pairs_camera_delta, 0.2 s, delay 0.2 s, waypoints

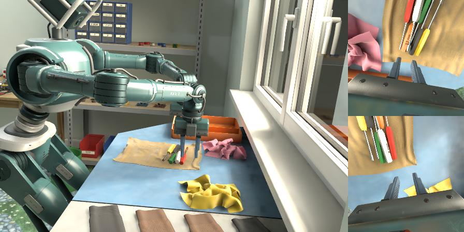R 52 126 1145, -6 96 29, 100 7 -5, 36. L 36 66 1358, -5 96 28, -99 -9 11, 27. Base. Camera 1242, 6 -96 -28

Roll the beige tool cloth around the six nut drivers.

R: position x=+11 y=-1 z=+19 rotation rx=-0.1 ry=+0.1 rz=-0.1 | L: position x=+30 y=+1 z=+7 rotation rx=-0.1 ry=+0.6 rz=+0.1 grip=+3 | base forward=+1 left=+0 turn_left=+0.0
